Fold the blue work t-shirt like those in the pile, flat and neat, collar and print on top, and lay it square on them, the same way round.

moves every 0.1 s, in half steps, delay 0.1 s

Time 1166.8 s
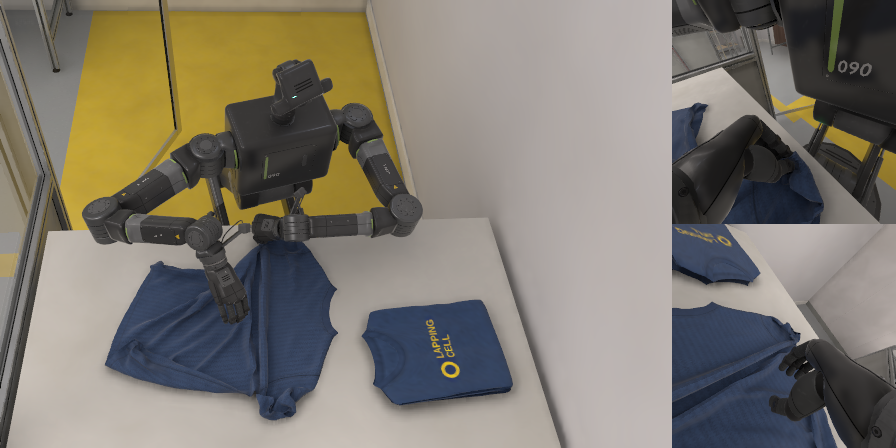C549 R466884505500600500559500419040t515519625i521574626m504574625r487575622l472577610e381859551 L484906590512587547597500476000t515463625i521450625m502452625r488453622l472451609e575871579

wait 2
L503498502500498500500 B500500499
L504498501 B499500497
L507498500500498500500 B499500495
L507498500500498500500 B499500493
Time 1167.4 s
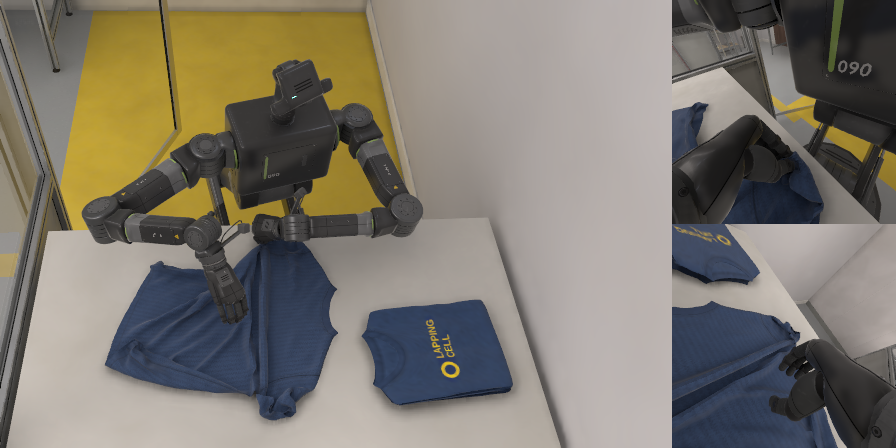C549 R465884505500600500558500419040t515519625i521574626m504574625r487575622l472577610e381859552 L484906590512587547597500476000t515463625i521450625m502452625r488453622l472451609e575871579

L510498500500496500500 B499499492
L513498499500496500500 B498499490
L513498499500496500500 B498499489
L516498499500494500500 B498500488
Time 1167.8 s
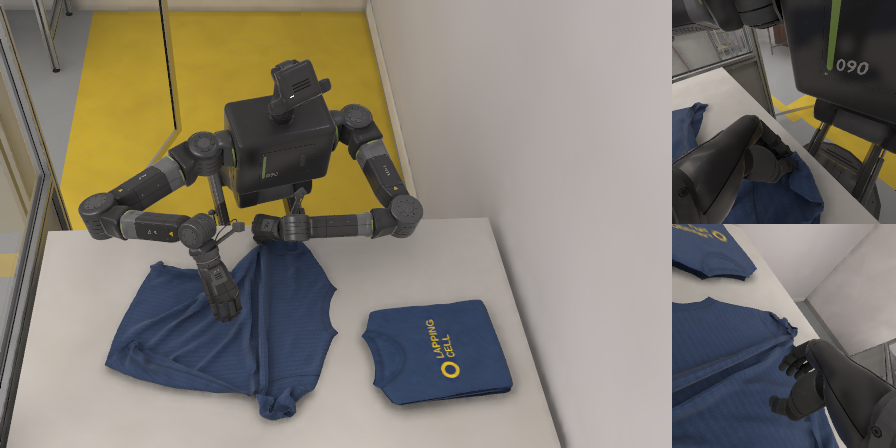C549 R461884507500600500556500417040t515519625i521574626m504574625r487575622l472577610e378859555 L484906590512587547597500476000t515463625i521450625m502452625r488453622l472451609e575871578

L517498497500494500500 B497500486
L520500497500494500500 B497499484
L518498498500492500500 B497499484
L520498497500492500500 B497499483
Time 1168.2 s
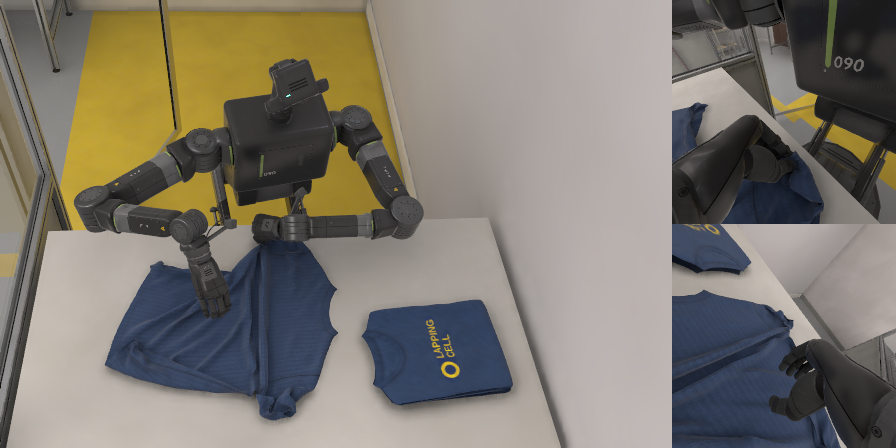C549 R454883509500600500552500415040t515519625i521574626m504574625r487575622l472577610e374859560 L484906590512587547597500476000t515463625i521450625m502452625r488453622l472451609e576871577

L522498496500492500500 B497499481
L525498496500492500500 B497499480
L525498496500492500500e529492514 B496499479
L525498496500492500500 B496499479
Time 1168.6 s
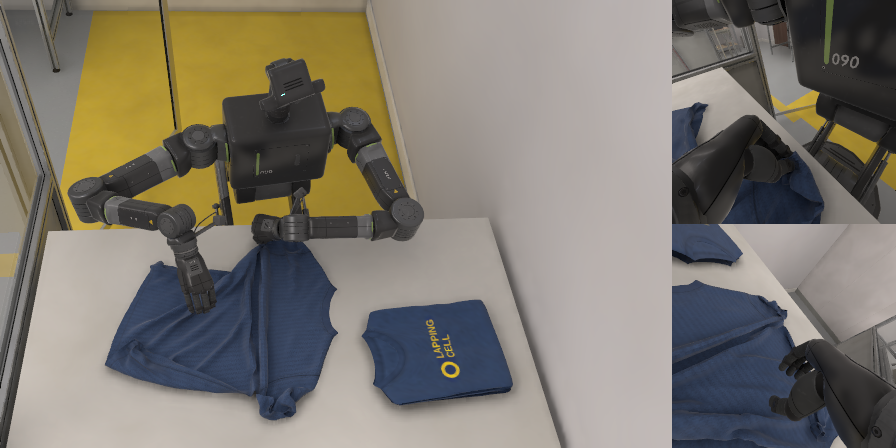C549 R445884512500600500547500412040t515519625i521574626m504574625r487575622l472577610e368859568 L484906590512587548597500476000t515463625i521450625m502452625r488453622l472451609e576871575

L525498496500490500500 B496499478
L526498494500490500500 B496499477
L529498494500490500500 B496499477
L529498494500490500500 B496499477
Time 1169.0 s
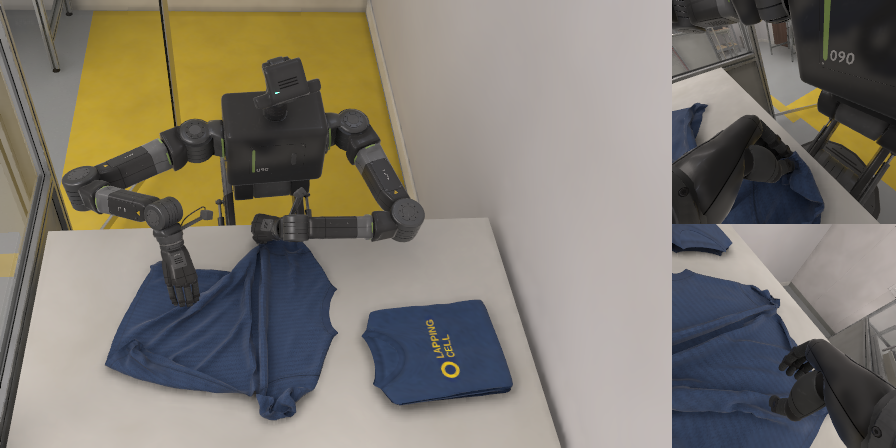C549 R435884517500600500541500409040t515519625i521574626m504574625r487575622l472577610e362859578 L483905590512587547597500475000t515463625i521450625m502452625r488453622l472451609e576870573

L529500494500490500500 B495499476
L528500496500490500500 B495499476
L528498496500490500500 B496499475
L528498496500490500500 B496499476
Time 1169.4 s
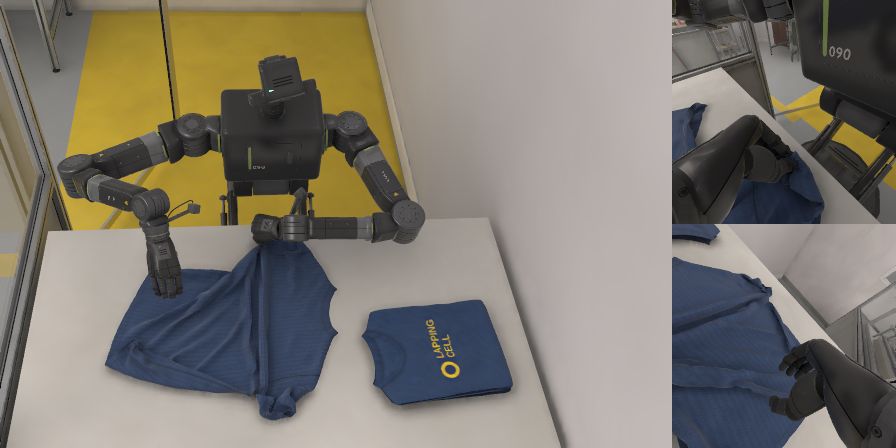C549 R424884522500600500534500406040t515519625i521574626m504574625r487575622l472577610e356859589 L483906590512587547597500475000t515463625i521450625m502452625r488453622l472451609e576870572

L529498494500490500500 B496499476
L529498494500490500500 B496498477
L528498496500490500500 B496498477
L525498496500490500500 B496499478
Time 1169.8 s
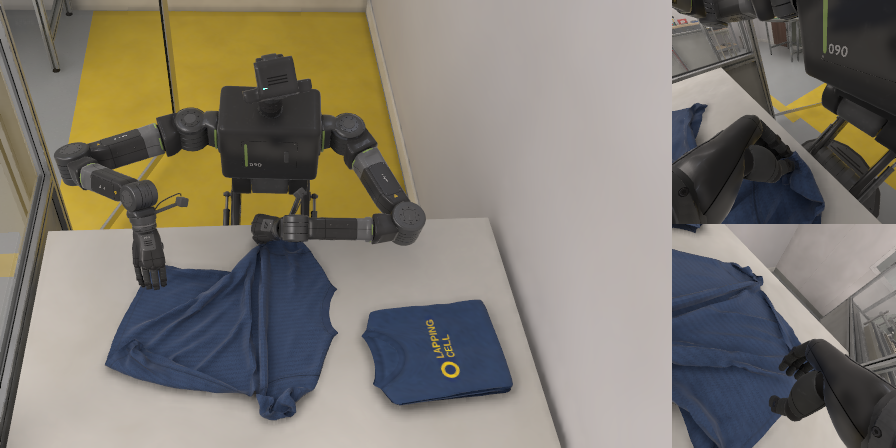C549 R414884528500600500527500404040t515519625i521574626m504574625r487575622l472577610e351859600 L483906589512587547597500475000t515463625i521450625m502452625r488453622l472451609e577870570

L526498494500490500500 B496499478
L526498494500490500500e532492518 B496499479
L525498496500492500500e530490517 B496499479
L524498495500492500500 B496499480
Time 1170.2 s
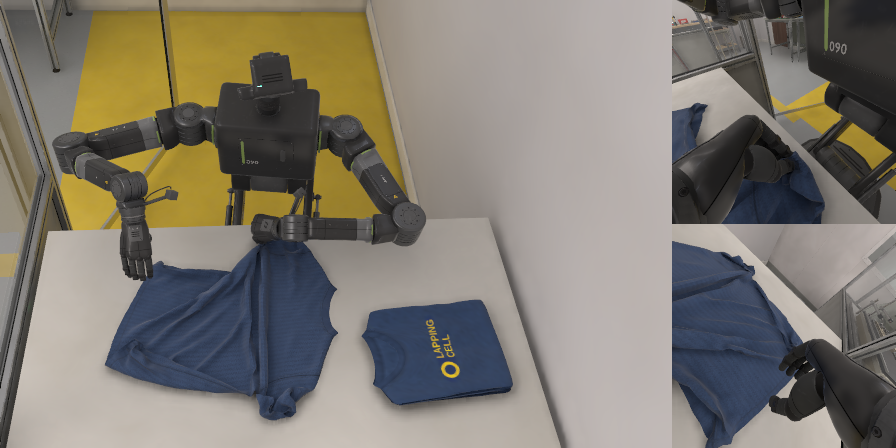C549 R406884535500600500521500402040t515519625i521574626m504574625r487575622l472577610e347859610 L483906590512587547597500475000t515463625i521450625m502452625r488453622l472451609e577869569

L524498495500492500500 B497499481
L521498495500492500500 B497499483
L520500497500492500500 B497500484
L518500498500494500500 B497500485
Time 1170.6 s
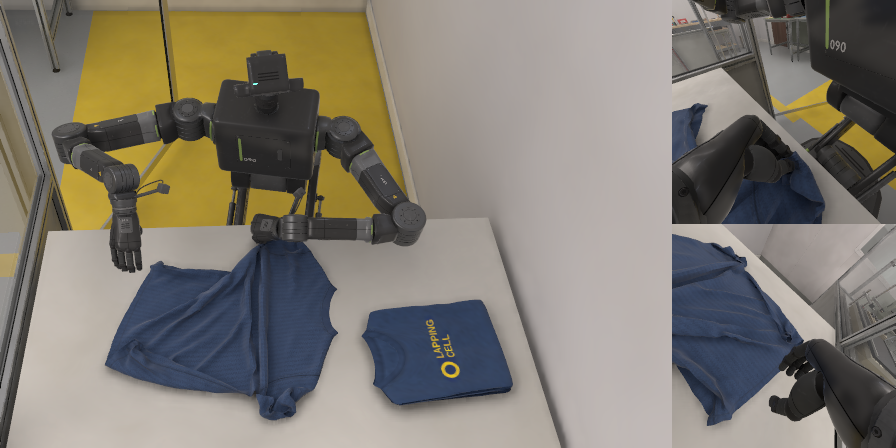C549 R398884541500600500515500401040t515519625i521574626m504574625r487575622l472577610e344859620 L483906589512587547597500475000t515463625i521450625m502452625r488453622l472451609e577868568

L518498498500494500500 B498499487
L515498496 B498499488
L512498497500496500500 B498499489
L511498498500496500500 B498500491
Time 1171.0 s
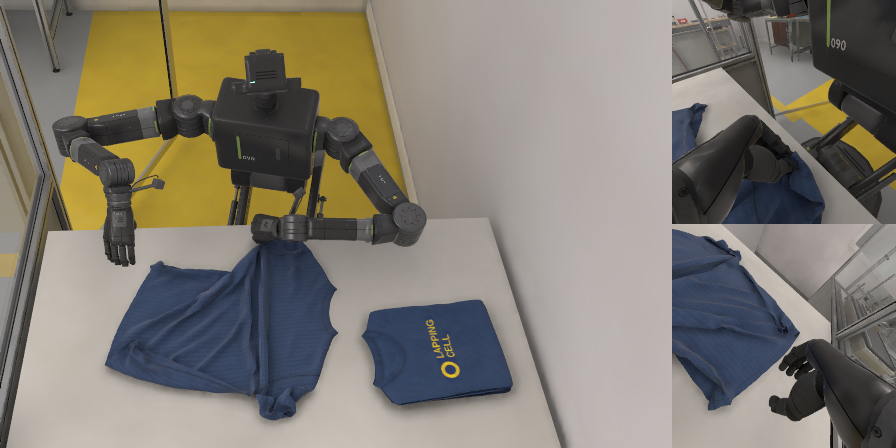C549 R394884545500600500511500401040t515519625i521574626m504574625r487575622l472577610e343859626 L483906589512587547597500475000t515463625i521450625m502452625r488453622l472451609e577868568

L510498500 B499500493
L510498500500498500500 B499500494
L507498500500498500500 B499500496
L504498501 B499500497
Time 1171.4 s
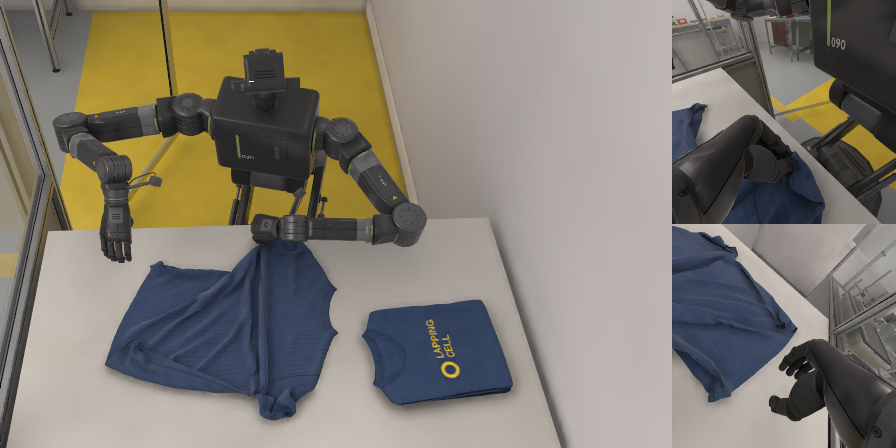C549 R391884547500600500509500400040t515519625i521574626m504574625r487575622l472577610e342859630 L483906589512587547597500475000t515463625i521450625m502452625r488453622l472451609e577868568

hold
hold
hold
R506500505t500501500i500499500r500498500l500499500
R513504509500502500500t500506499i500497499m500499499l500498500
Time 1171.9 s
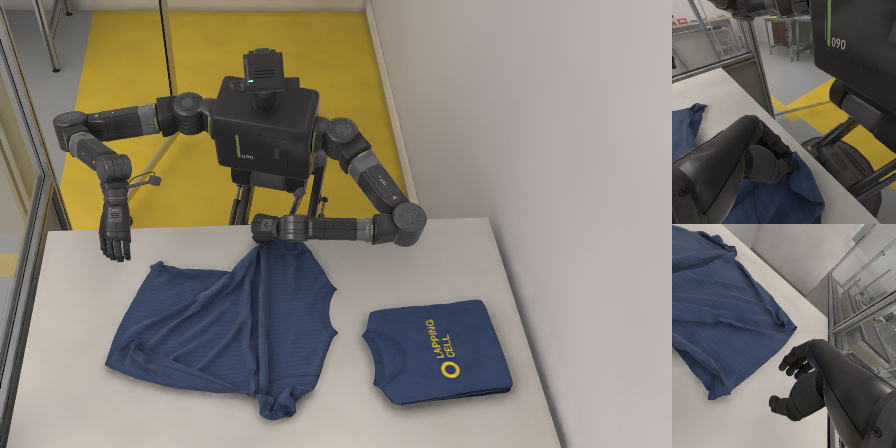C549 R391884548500600500509500400040t515519625i521574626m504574625r487575622l472577610e342859631 L483905590512587547597500475000t515463625i521450625m502452625r488453622l472451609e577868568

R522510514500504500500t500502500i500498500m500498500l500500499
R527516517500506500500t500504500i500498500m500499500l500499500
R532524521500508500500t500499500i500500501l500499500
R535530523500508500500
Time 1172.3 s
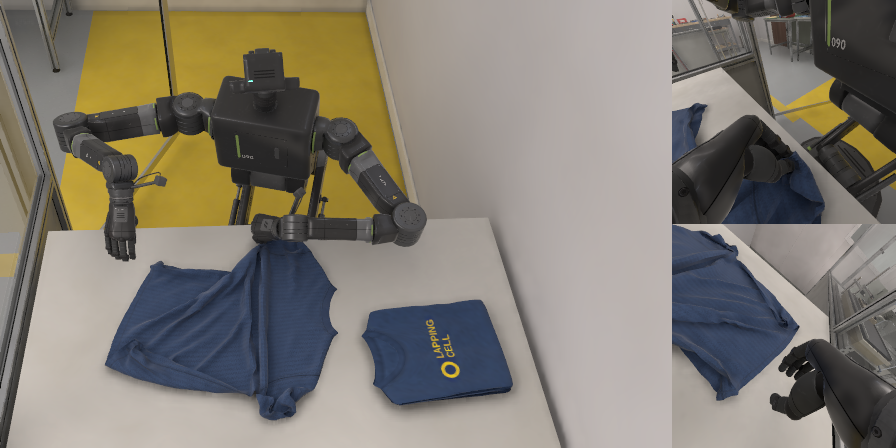C549 R395886550500600500506500400035t515523624i521572625m504573625r487573622l472576609e342859631 L483905590512587547597500475000t515463625i521450625m502452625r488453622l472451609e577868568

R535532520500508500500t500498500
R533534519500508500500i500500499
R527536517500510500500
R523538516500508500500
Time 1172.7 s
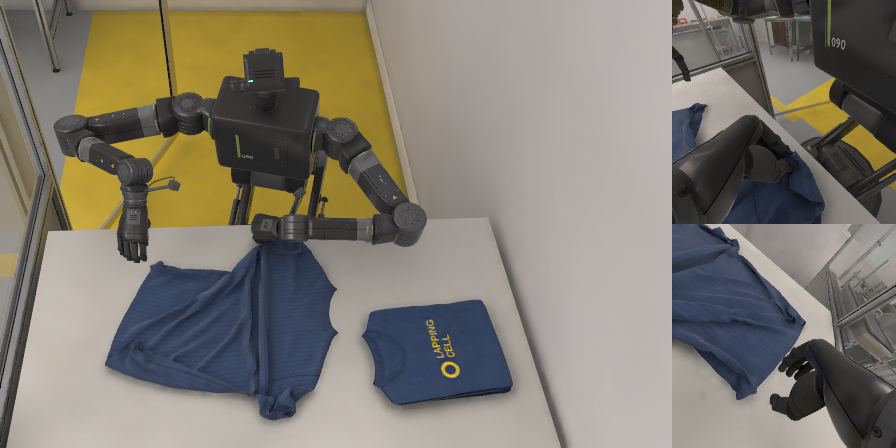C549 R401892554500600500501500400036t515522624i521572626m504573625r487573622l472575609e343862630 L483905590512587547597500475000t515463625i521450625m502452625r488453622l472451609e577868568

R519538514500506500500
R517536510500504500500
R514536508500504500500
R511532508
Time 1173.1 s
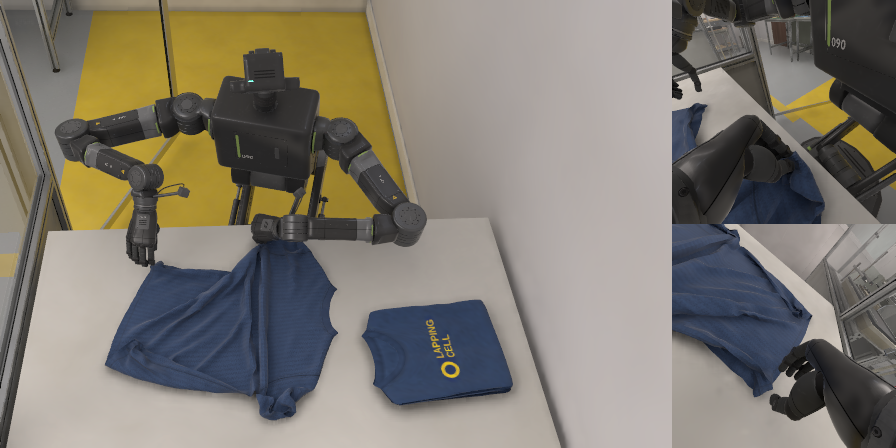C549 R405900556500600500496500400036t515522624i521572625m504573625r487573622l472575609e343865628 L483905590512587547597500475000t515463625i521450625m502452625r488453622l472451609e577868568

R508526506500502500500
R506522505500502500500
R505518504
R503512502500502500500
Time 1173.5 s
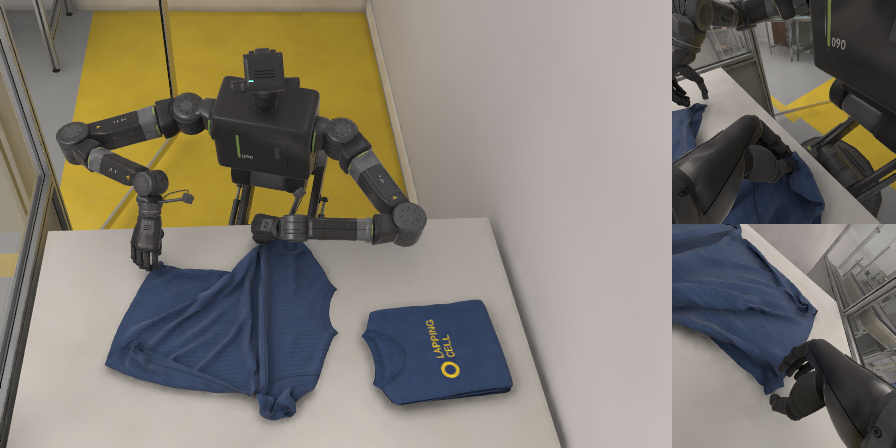C549 R407906557500600500494500400036t515522624i521572625m504573625r487573622l472575609e344868628 L483905590512587547597500475000t515463625i521450625m502452625r488453622l472451609e577868568

R500506503
hold
R502498501
hold
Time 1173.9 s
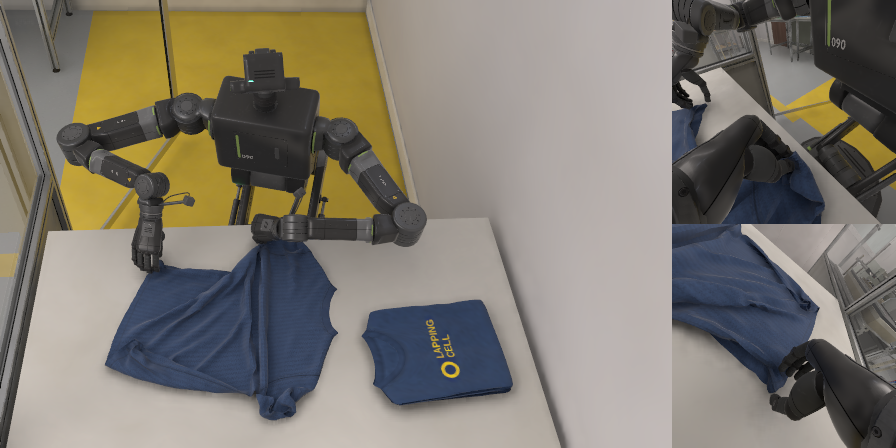C549 R407909557500600500493500400036t515522624i521572625m504573625r487573622l472575609e344868628 L483905590512587547597500475000t515463625i521450625m502452625r488453622l472451609e577868568

hold
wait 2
R500502503
R500504503
R500506503
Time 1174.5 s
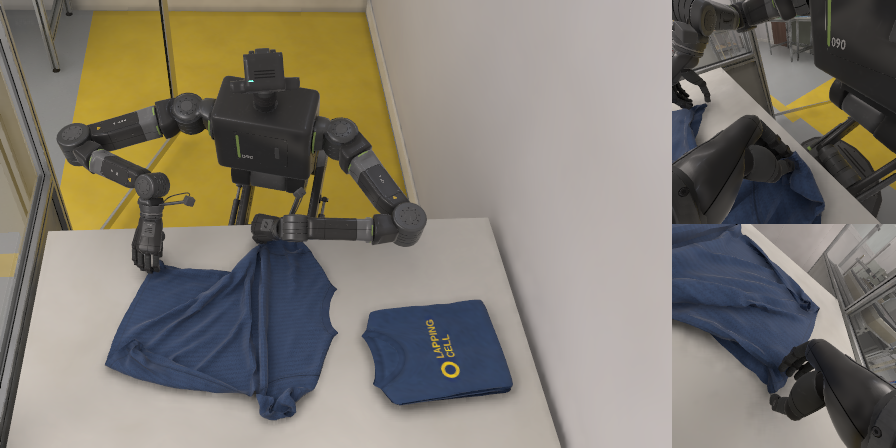C549 R407909557500600500493500400036t515522624i521572625m504573625r487573622l472575609e344868628 L483905590512587547597500475000t515463625i521450625m502452625r488453622l472451609e577868568

R502504501
R502506501
R502506501
R500506503
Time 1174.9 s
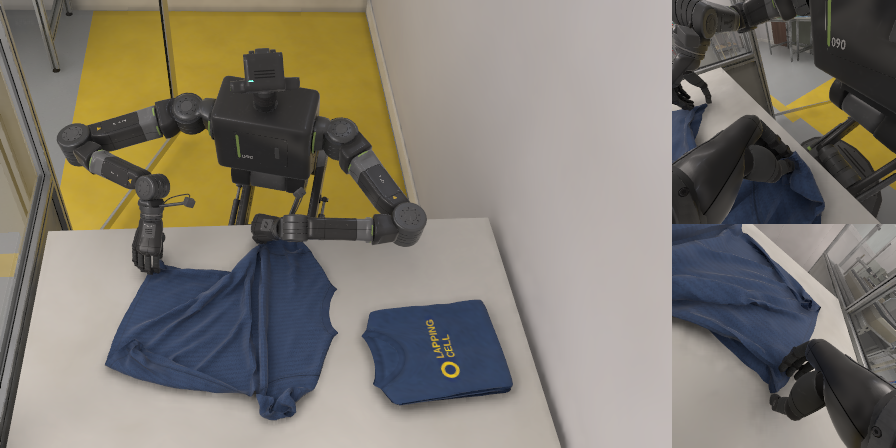C549 R407910557500600500493500400036t515522624i521572625m504573625r487573622l472575609e344869628 L483905590512587547597500475000t515463625i521450625m502452625r488453622l472451609e577868568

R500504503
R502504501
R502506501
hold
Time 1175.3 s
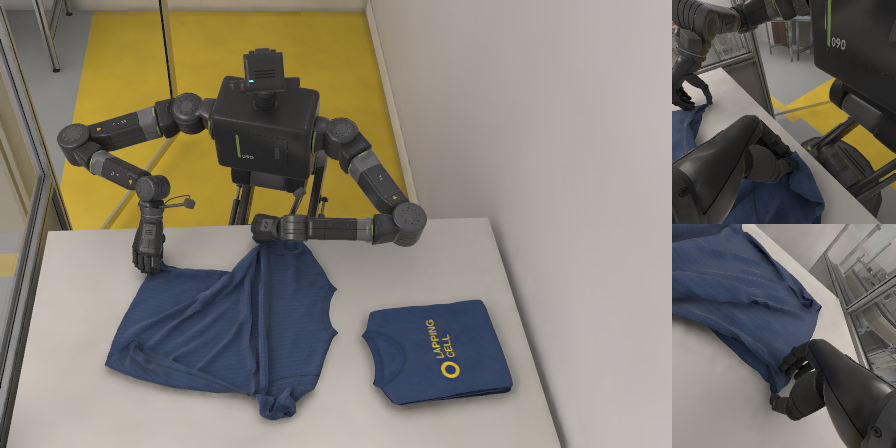C549 R407911557500600500493500400036t515522624i521572625m504572625r487573622l472575609e344869629 L483905590512587547597500475000t515463625i521450625m502452625r488453622l472451609e577867568

R500504503i500501501m500500501
hold
hold
Rm500501501
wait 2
Rt500505500i500495500m500496501r500495500l500495500
hold
Ri500494500m500495500r500495500l500495500
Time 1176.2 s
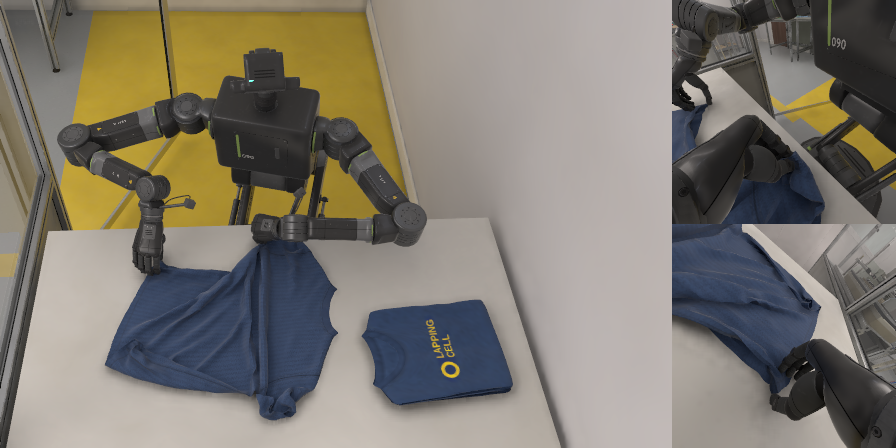C549 R407911557500600499493499400033t515523624i521571626m504571625r487572622l472574609e344870629 L483906590512587547597500475000t515463625i521450625m502452625r488453622l472451609e577868568

Rt500504500i500494500m500495500r500494500l500495500
Rt500504500i500494500m500495500l500495500
Rt500504500i500494500m500496500r500494500l500494500
Rt500504500i500494500m500496500r500494500l500494500
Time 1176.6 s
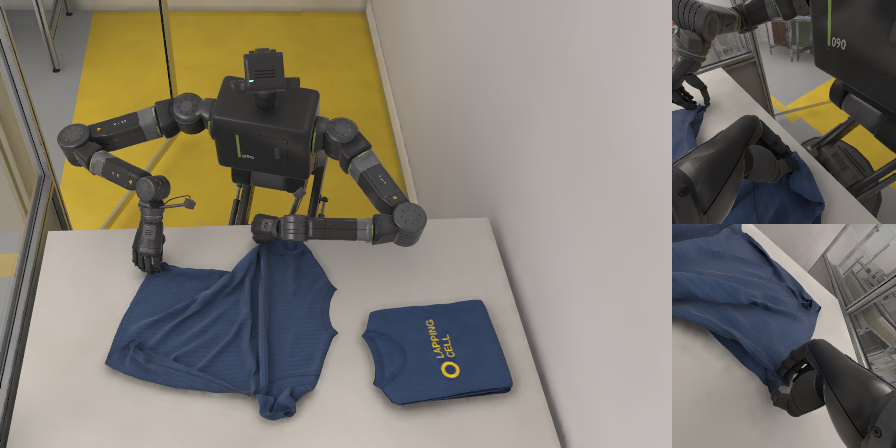C549 R407911557500600499493499400020t515528624i521563626m504564625r487564622l472567609e344870629 L483906590512587547597500475000t515463625i521450625m502452625r488453622l472451609e577868568

Rt500504500i500494500m500496501r500494500l500494500
R500504503t500504500i500494500m500496501r500494500l501494500
Rt500504500i500493499m500495500r500494500l501494500
Rt500505500i500493499m500495500r500494500l500494500
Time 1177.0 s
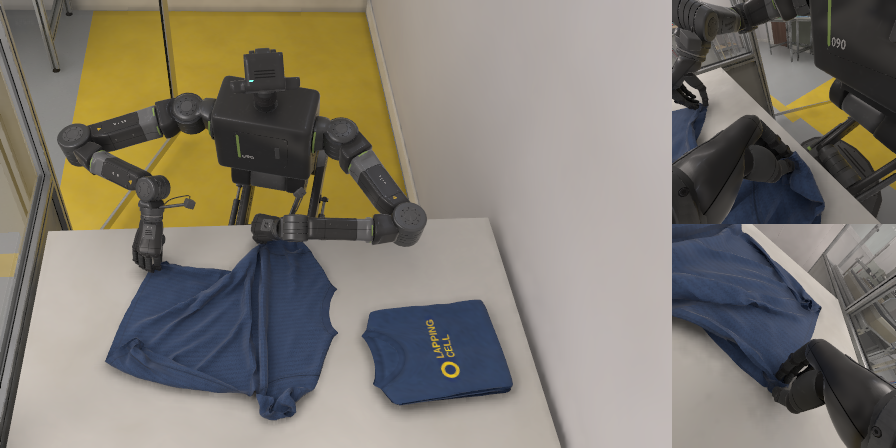C549 R407911557500600499493499400010t515533624i521557626m504558625r487557622l472559610e344870629 L483906590512587547597500475000t515463625i521450625m502452625r488453622l472451609e577868568

R501504506t500505500i500494499m500495500r500494500l500494500
Rt500506499i500495499m500496500r500494500l500494500
R501504506502500501500t500507499i500494498m500495500
Rt500503499i500499499m500495500
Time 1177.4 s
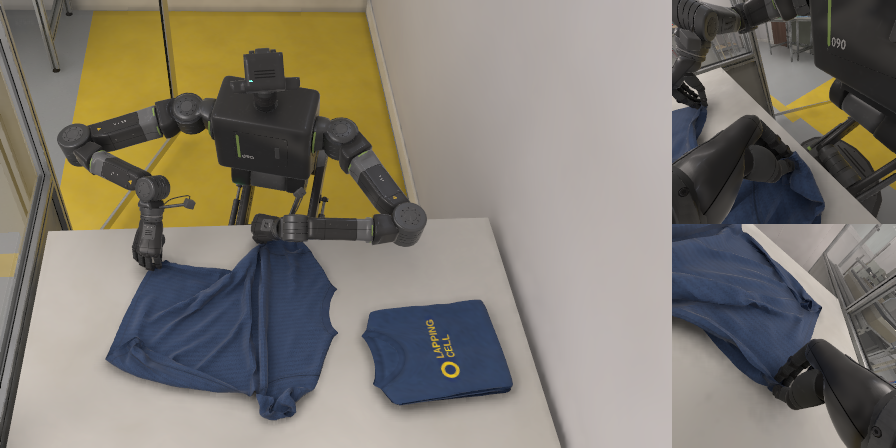C549 R407911557500600499493499400002t515535625i521552626m504553625r487549622l472551610e344869629 L483905590512587547597500475000t515463625i521450625m502452625r488453622l472451609e577868568

Rm500495500
Rt500511497i499495499m500498499
Rt502524492i499488496m501496497
R500506503t503535484i498482492m501494495
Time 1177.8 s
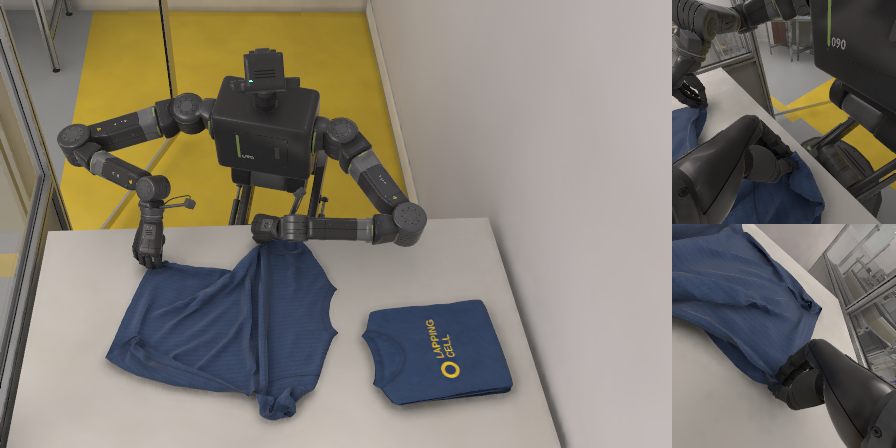C549 R407911557500600500493500400001t516535625i521552626m504549626r487547622l472549610e344870628 L483905590512587547597500475000t515463625i521450625m502452625r488453622l472451609e577868568

Rt504537482i498480490m501491495
hold
R500504503
R500504503m500491495
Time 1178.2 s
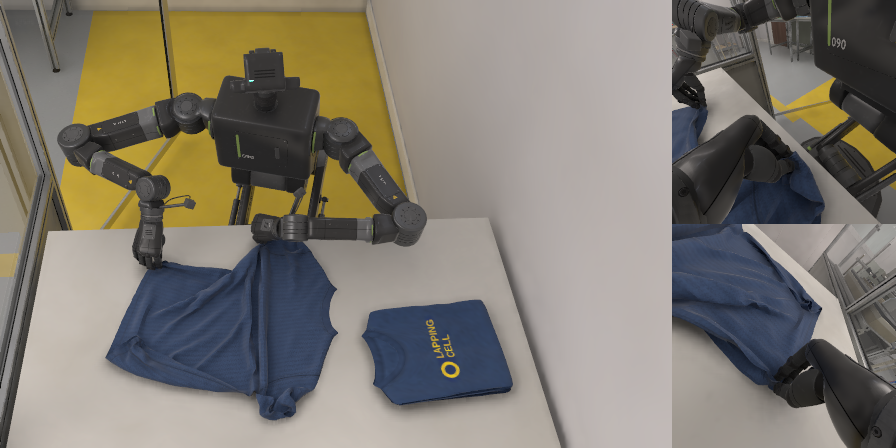C549 R407911557500600500493500400000t516539625i521553626m505551625r487547622l472549610e344870628 L483905590512587547597500475000t515463625i521450625m502452625r488453622l472451609e577868568

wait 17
R498500503
R495494504500498500500
R492484504 L502496501
R491474506500496500500
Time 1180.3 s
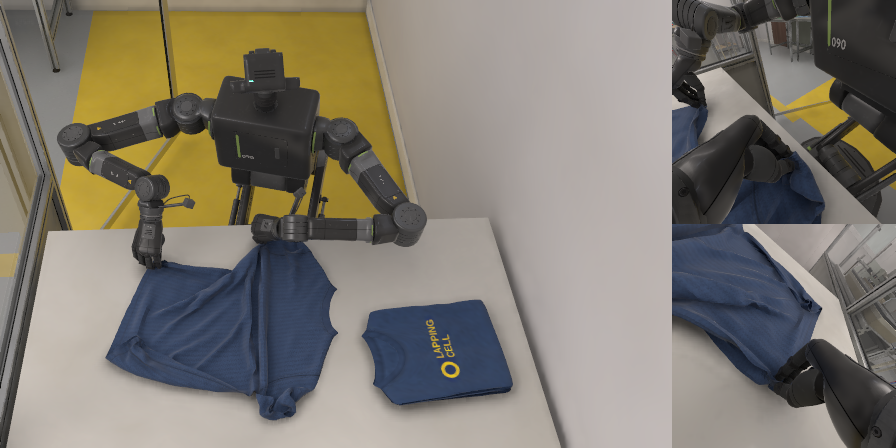C549 R406911557500600500494500400000t515539625i521553626m505551625r487547622l472549610e344869629 L483906589512587548597500475000t515463625i521450625m502452625r488453622l472451609e577868568

R486470505500496500500 L502494504
R482472504500494500500 L503494502
R474478506500494500500 L503494502
R467482508500494500500 L503496502
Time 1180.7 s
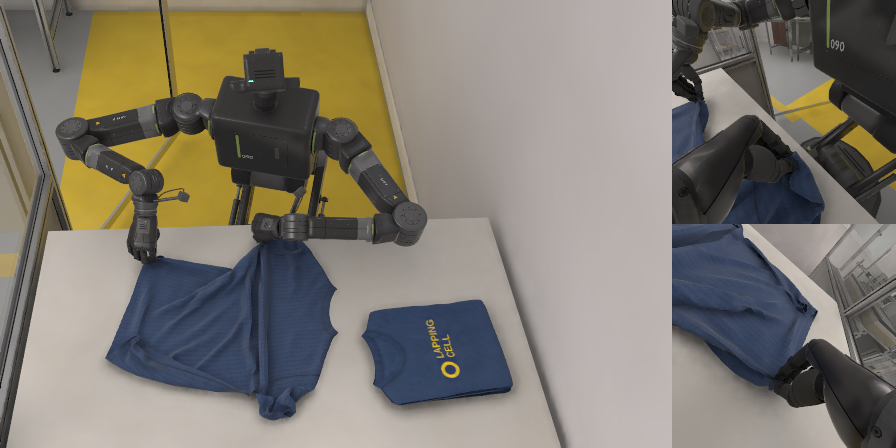C549 R403906558500600500497500400000t515539625i521553626m505551625r487547622l472549610e343866632 L484905590512587547597500475000t515463625i521450625m502452625r488453622l472451609e577867568

R459486509500494500500 L503494502
R455488512500494500500
R450490511500494500500 L503494502
R449492510500494500500 L503494502
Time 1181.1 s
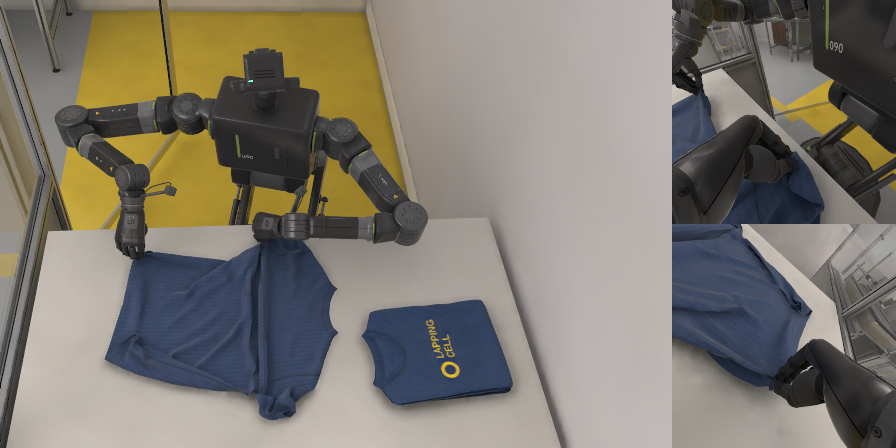C549 R395903560500600500501500400000t515539625i521553626m505551625r487547622l472549610e340863641 L484904590512587547597500475000t515463625i521450625m502452625r488453622l472451609e578867568

R447494508 L503494502499498502500
R449494510500496500500 L503494502
R451496509500494500500 L503494502
R454498509500494500500 L503494502
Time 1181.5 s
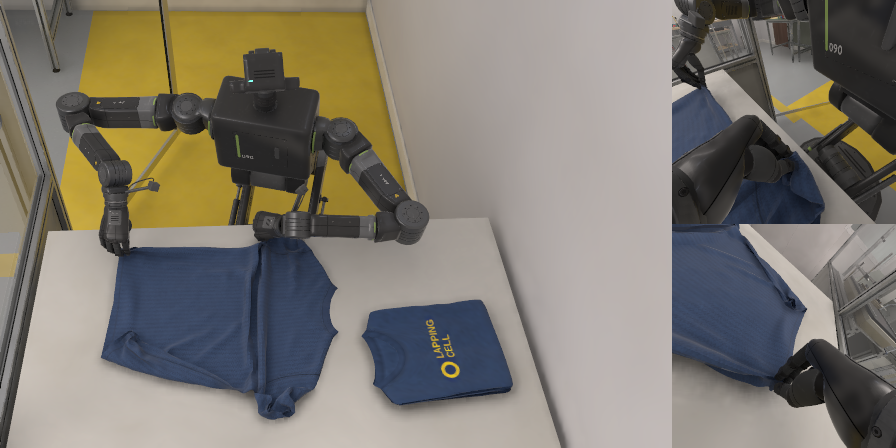C549 R384902561500600500505500400000t515539625i521553626m505551625r487547622l472549610e339859651 L484903590511587547597500476000t515463625i521450625m502452625r488453622l472451609e578866568

R457498508500496500500
R461498506500496500500 L504496501
R465498507 L504494501
R468498507500498500500
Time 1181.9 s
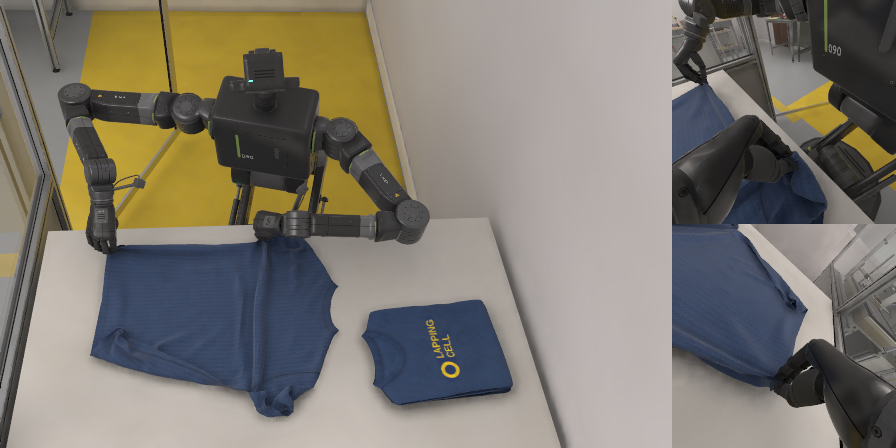C549 R375903563500600500508500400000t515539624i521553626m505551625r487547622l472549610e339856657 L485902590512587547597500476000t515463625i521450625m502452625r488453622l472451609e579866569

R474498506500498500500 L503496502
R476498505
R480498503500498500500 L503496502
R483498503
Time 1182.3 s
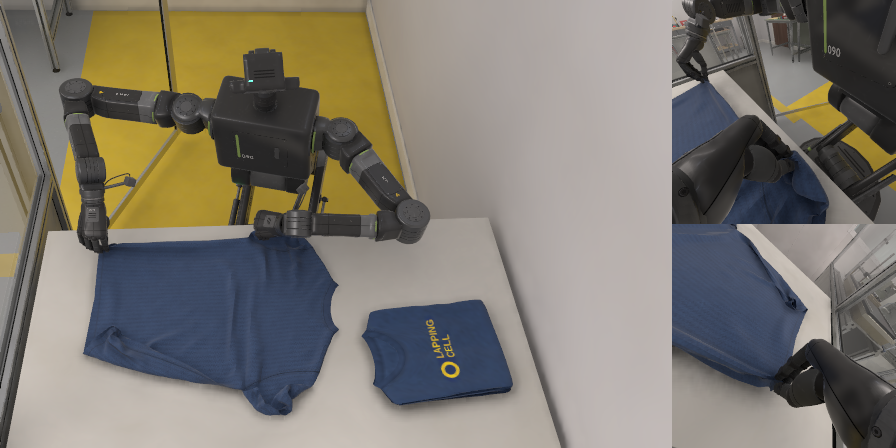C549 R370903563501600500509500400000t515539624i521553626m505551625r487547622l472549610e340855661 L485902590512587547597500476000t515463625i521450625m502452625r488453622l472451609e579866569

R488500503500498503500
R490498503
hold
R499496502500500500500
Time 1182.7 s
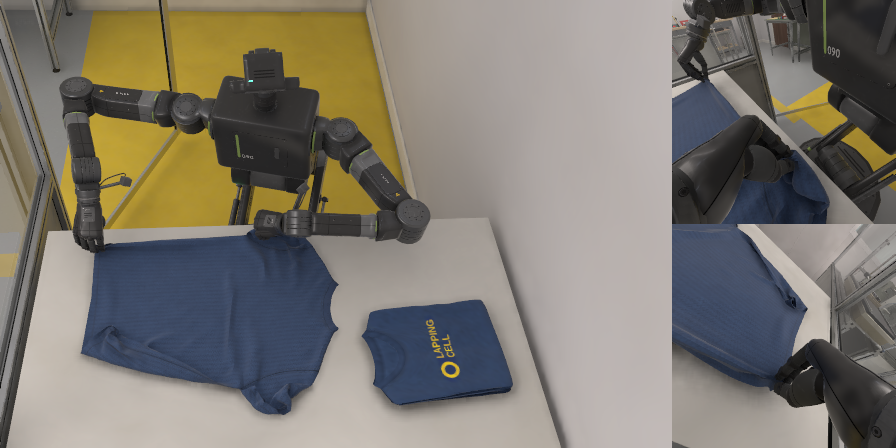C549 R367903564500600501511501401000t515539624i521553626m505551625r487547622l472549610e340854662 L485902590512587547597500476000t515463625i521450625m502452625r488453622l472451609e579866569

hold
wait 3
R502496501 L502490501
R502494501 L502484501497500500500
R502490501 L502474501
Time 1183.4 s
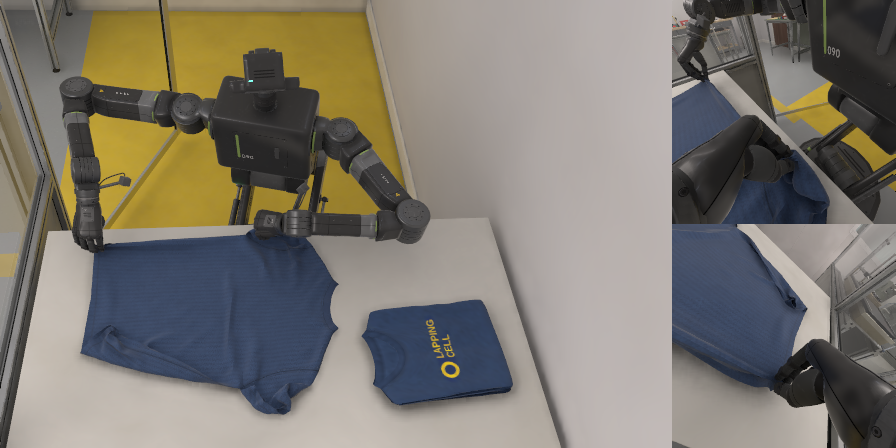C549 R367903564500600501511501401000t515539624i521553626m505551625r487547622l472549610e340854662 L485901590512587547597500476000t515463625i521450625m502452625r488453622l472451609e579866569

R502486501503500500500 L503468502494500501500
R502484501 L503458500494500501500
R503484500504500501500 L503454500494502501500
R503482500504500501500 L501446498493502503500
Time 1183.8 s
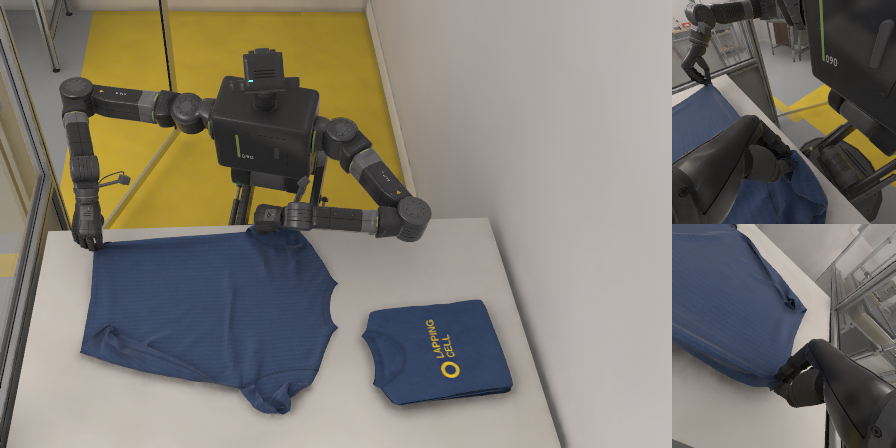C549 R367901564500600502511502401000t515539624i521553626m505551625r487547622l472549610e340854661 L485895590511589544597500476000t515463625i521450625m502452625r488453622l472451609e579863568

R502480497504500501500 L501442496490502503500e496464495
R504478495504500501500 L503438490490502503500
R503478492507500500500 L503440482490502503500
R503480485509500501500 L504440471490502503500
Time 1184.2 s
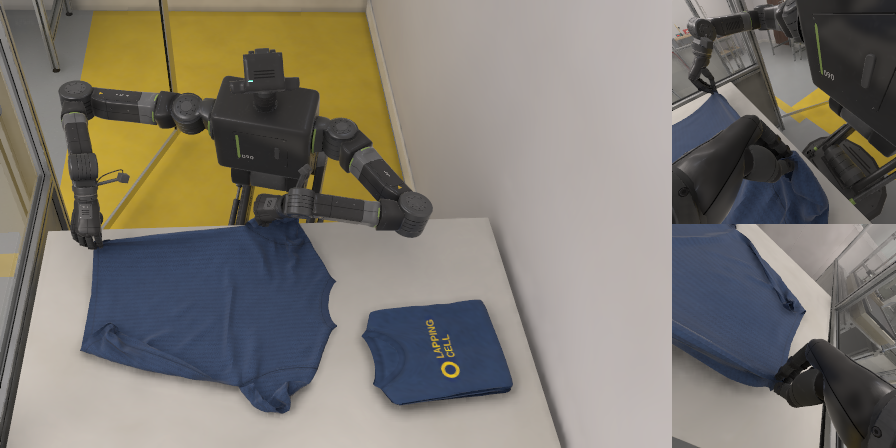C549 R367898563500600505511505401000t515539624i521553626m505551625r487547622l472549610e339855659 L485885588510592539597500475000t515463625i521450625m502452625r488453622l472451609e578856567

R505480479509498501500 L505440462489502502500
R506482475509500501500 L507446453490502503500
R507482473507500500500 L508452449490502503500
R507486473506500502500e504506454 L507462446489502502500e495478496
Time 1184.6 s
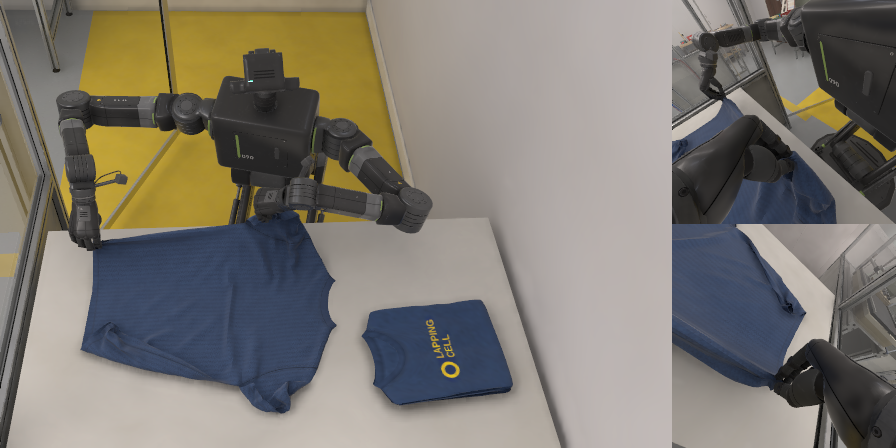C549 R367894559499599511511511401000t515539624i521553626m505551625r487547622l472549610e339858650 L485873580509594532596500474000t515463625i521450625m502452625r488453622l472451609e577851566

R506488475508500503500 L508470444488502503500
R506490475509500501500 L508478441488504503500
R506492475509500501500 L509482437488504503500
R506494472509500501500 L508486434485504504500
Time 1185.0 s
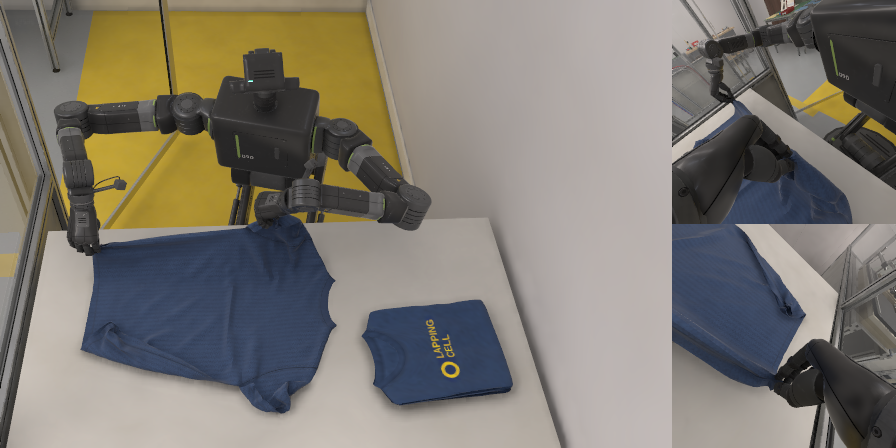C549 R368892554499599516511516402000t515540624i521553626m505551625r487547622l472549610e340859641 L486867568507597525596500472000t515463625i521450625m502452625r488453622l472451609e575848566

R506494472508500503500 L508488434485504504500
R506496475506500502500 L510494435486504505500
R506498475507500500500 L510502435488502503500e489494495
R504502474509500501500 L511510434488502503500
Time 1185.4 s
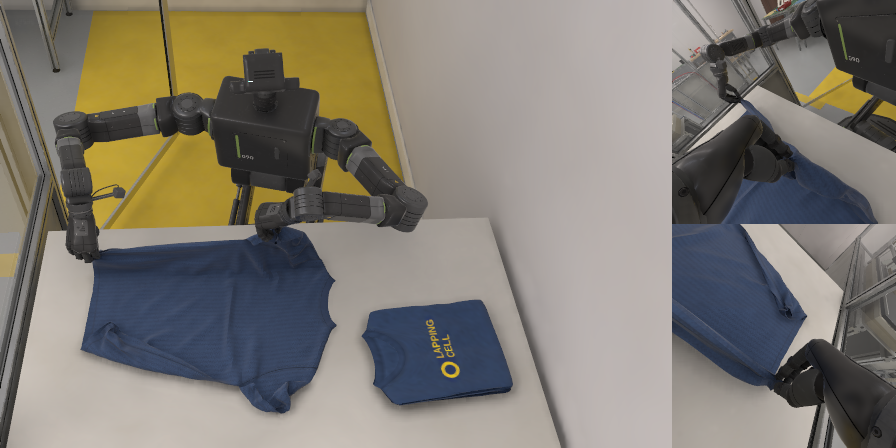C549 R369892548498598522511522403000t515540624i521553626m505550625r487547622l472549610e342861632 L488865554505599516595500469000t515463625i521450625m502452625r488453622l472451609e573848564

R506504472509500501500 L509518433488504503500
R506506472506500502500 L511526434489504505500
R506506472506500502500 L509530437490504503500
R505508476506500502500 L508530444489502502500
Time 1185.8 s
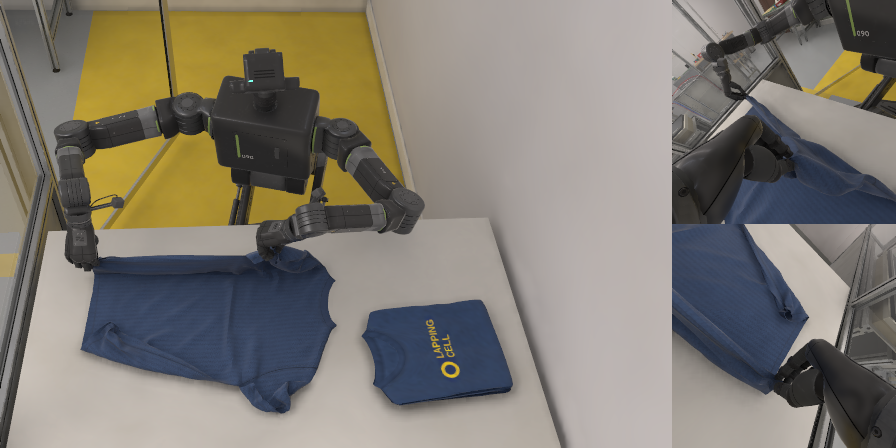C549 R370893543497596528510528404000t515540624i521553626m505550625r487547622l472549610e345861624 L489869540503600508594500467000t515462625i521450625m502452625r488453622l472451609e571849563

R504508481506500502500 L508530451489502502500
R503508485506500502500 L507528460490502503500
R504508488504500501500 L507530466493502503500
R504508488504500501500 L506530472495502504500
